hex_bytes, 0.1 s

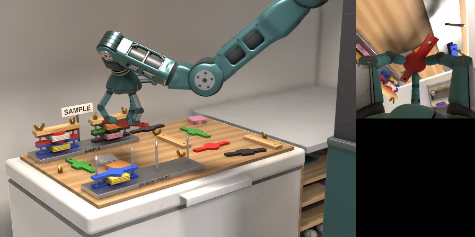R -155 476 1625, -1 100 0, -32 0 -95, 45, tips 0 -32 138, 26 15 136, -26 15 137. Base. Camera 618, 0 27 96, 100 1 0

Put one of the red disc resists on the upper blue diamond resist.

80B9018067FC7F467ECC1800800800800800800800800800800800800
